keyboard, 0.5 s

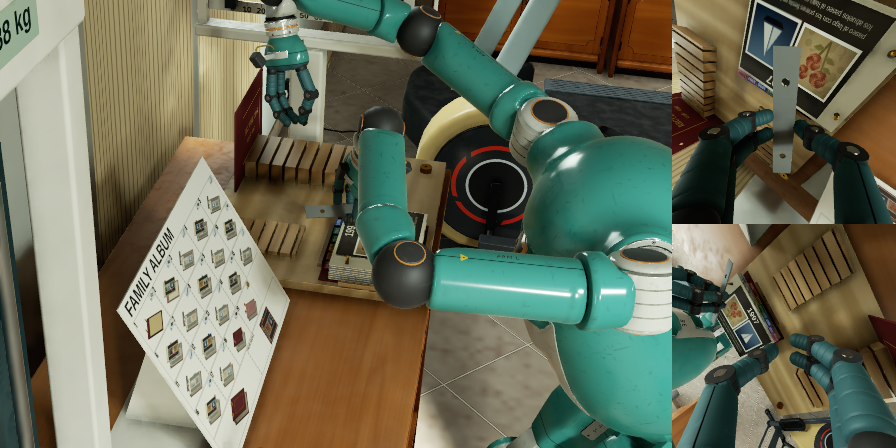R -28 883 1779, 20 94 -29, -75 33 57, 11, tips 0 -14 146, 12 14 146, -12 14 146. L 67 970 1610, -17 88 43, 19 46 -87, 20, tips 0 19 145, 12 -19 146, -12 -19 147. Base. Camera 1104, 3 53 85, 100 -5 0

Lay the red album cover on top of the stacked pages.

R> a52 r7 w63 i9 q14 j12 L> d27 f13 s28 k14 e12 l3 x15
